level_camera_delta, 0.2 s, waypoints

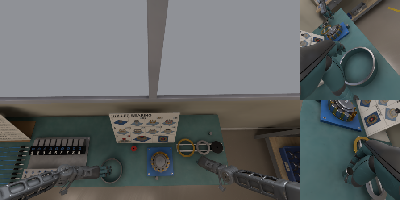R 344 989 -80, 13 99 -7, -84 15 53, 6, tips 15 34 123, 16 65 125, 6 44 67, -10 41 58. L -321 933 -117, 0 100 0, -100 0 -2, 96, tips 15 30 113, 21 -123 113, 4 -123 114, -13 -124 111. Base. Head 0 69. Camera 1031, 0 93 36, 100 0 0

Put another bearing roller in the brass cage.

R487498502498501498494t502514495i502485495m500500498r500500500 L500500500t500500500i500500500 B500500500
